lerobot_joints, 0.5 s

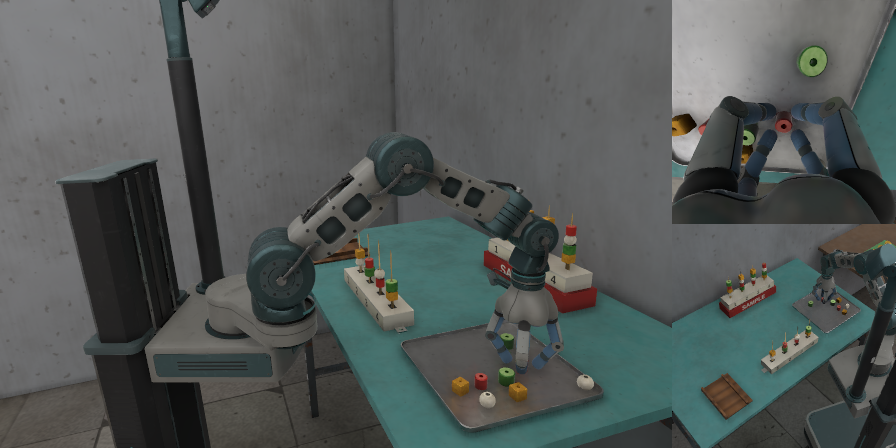R joints 44 -57 45 83 0 52 32, 623 -13 31, 0 0 -100, 94 -33 0, 36, tips 0 -27 157, 27 0 158, 0 27 157, -27 0 157. Torso joints 572. Base. Camera 354 -828 574, -10 95 -29, 99 9 -6
{"j1.pos": 44.4, "j2.pos": -57.4, "j3.pos": 45.2, "j4.pos": 83.4, "j5.pos": 0.1, "j6.pos": 51.7, "j7.pos": 32.1, "grip.pos": 22, "thumb_x.pos": 0.0, "thumb_y.pos": -27.4, "thumb_z.pos": 157.4, "index_x.pos": 26.9, "index_y.pos": 0.0, "index_z.pos": 157.6, "middle_x.pos": 0.0, "middle_y.pos": 27.1, "middle_z.pos": 157.5, "ring_x.pos": -27.2, "ring_y.pos": 0.0, "ring_z.pos": 157.5, "t1.pos": 572.0, "forward.pos": 0.0, "left.pos": 0.0, "turn_left.pos": 0.0}

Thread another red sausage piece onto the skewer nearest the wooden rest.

{"j1.pos": 44.4, "j2.pos": -57.5, "j3.pos": 45.1, "j4.pos": 83.5, "j5.pos": 0.1, "j6.pos": 51.7, "j7.pos": 32.1, "grip.pos": 12, "thumb_x.pos": 0.0, "thumb_y.pos": -19.4, "thumb_z.pos": 156.9, "index_x.pos": 18.4, "index_y.pos": 0.0, "index_z.pos": 156.7, "middle_x.pos": 0.0, "middle_y.pos": 19.1, "middle_z.pos": 156.5, "ring_x.pos": -19.1, "ring_y.pos": 0.0, "ring_z.pos": 156.5, "t1.pos": 572.0, "forward.pos": 0.0, "left.pos": 0.0, "turn_left.pos": 0.0}
